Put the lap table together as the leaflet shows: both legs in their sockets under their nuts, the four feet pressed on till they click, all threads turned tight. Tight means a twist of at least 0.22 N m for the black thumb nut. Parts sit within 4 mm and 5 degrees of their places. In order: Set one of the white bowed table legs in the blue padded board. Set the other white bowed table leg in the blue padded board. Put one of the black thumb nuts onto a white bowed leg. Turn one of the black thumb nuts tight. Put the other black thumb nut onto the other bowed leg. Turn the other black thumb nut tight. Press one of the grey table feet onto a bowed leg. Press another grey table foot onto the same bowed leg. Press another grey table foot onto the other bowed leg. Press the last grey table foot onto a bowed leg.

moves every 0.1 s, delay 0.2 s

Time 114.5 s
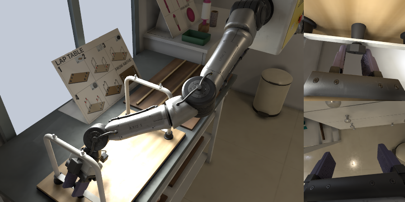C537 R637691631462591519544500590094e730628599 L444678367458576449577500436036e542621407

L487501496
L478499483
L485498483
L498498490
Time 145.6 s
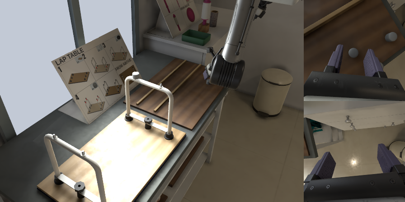C537 R637643631462591519544500590094e730580599 L573682541482577561596500528048e563616440

L499511502
hold
hold
L500500500500500500460
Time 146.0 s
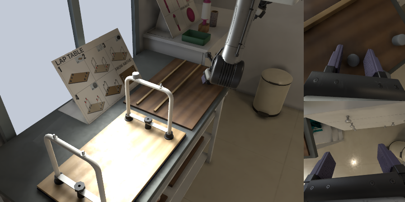C537 R637643631462591519544500590094e730580599 L572688543482578560596500528048e564618443

L500500499500500500460
L500500500500500500460
L500500500
hold
L500500500500500500462
hold
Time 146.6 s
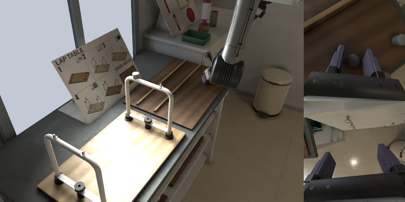C537 R637643631462591519544500590094e730580599 L572688543482578560596500528034e564618443

hold
hold
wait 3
L500495500
L500489499
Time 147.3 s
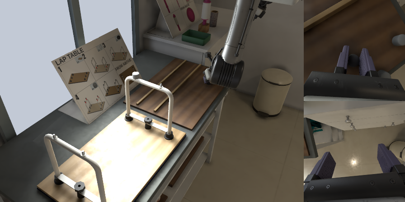C537 R637643631462591519544500590094e730580599 L572688543482578560596500528025e564618443

L499480498500499500500
L496473495
L490471484501498500500e492486478
L482473473502496500500e492480469
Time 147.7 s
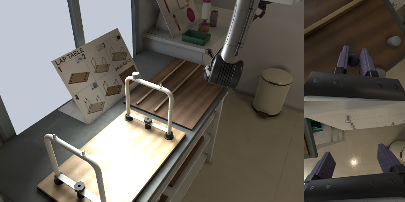C537 R637643631462591519544500590094e730580599 L572680542481578560596500529025e561615440

L476476463502494500500e490473463
L472478459502494501500
L471478457502494501500
L471478455502493501500
